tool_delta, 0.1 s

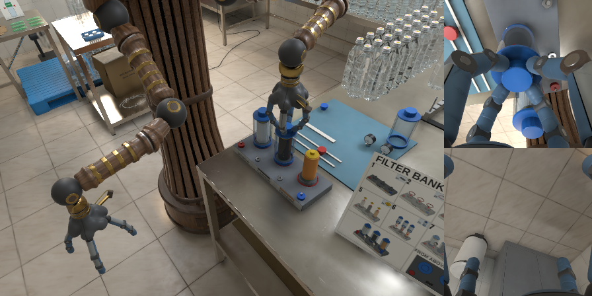R -505 931 532, 0 100 0, 27 0 -96, 195, tips 0 -110 179, 109 0 179, 0 109 179, -109 0 179. L 176 706 834, 0 100 0, -39 1 -92, 39, tips 0 29 179, 30 1 179, 1 -30 179, -29 0 179. Base. Camera 924, -6 69 72, 100 8 0

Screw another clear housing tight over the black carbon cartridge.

R500500500m500500500 L499500499500500484503t500501499i502500499m500498499r498500499 B500500500
